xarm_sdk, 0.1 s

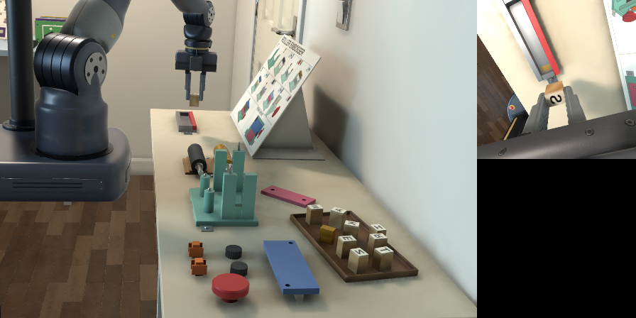R 349 427 109, 0 0 -100, 99 -12 0, 25. Base. Camera 178 -1232 490, 17 93 -32, 98 -16 7
arm.set_servo_cartesian([349.1, 426.7, 108.5, -179.8, 0.2, 82.9])
arm.set_gripper_position(193)
base.move(0.0, 0.0, 0.0)

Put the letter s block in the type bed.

arm.set_servo_cartesian([338.1, 472.4, 102.6, -179.8, 0.3, 88.4])
arm.set_gripper_position(1)
